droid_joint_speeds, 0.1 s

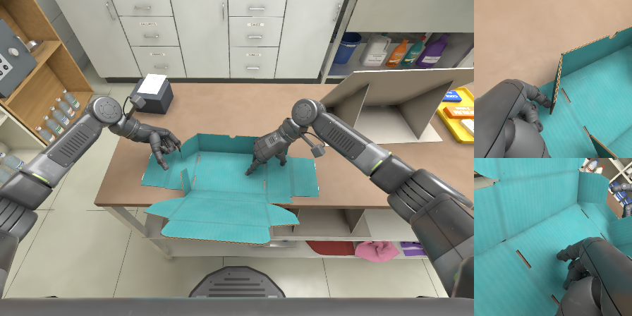R joints 48 27 -57 77 87 -78 -72, 442 -89 852, 0 -1 -100, -29 96 -1, 73, tips 14 -12 122, 15 107 123, 6 44 74, -10 40 66, -21 39 60. L joints 40 41 -42 78 88 -76 18, 450 192 893, -57 -50 -65, -82 34 46, 56, tips 15 1 124, 15 -96 125, 6 -43 74, -10 -40 66, -21 -39 59. Torso joints 372. Base. Head 0 55. Camera 63 2 1453, 57 0 -82, 0 -100 0

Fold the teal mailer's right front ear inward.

[0.00, 0.00, 0.00, 0.00, 0.00, 0.00, 0.00, 0.40, 0.000, 0.000, 0.000, 0.000, 0.000, 0.000, 0.000, 0.000, 0.000, 0.000, 0.000, 0.000, 0.000, 0.000, 0.000, -0.20, 0.03, 0.01, 0.48, -0.11, 0.19, 0.69, 0.43, 0.000, 0.000, 0.000, 0.000, 0.000, 0.000, 0.000, 0.000, 0.000, 0.000, 0.000, 0.000, 0.000, 0.000, 0.000, 0.000, 0.000, 0.000, 0.00, 0.00, 0.00]
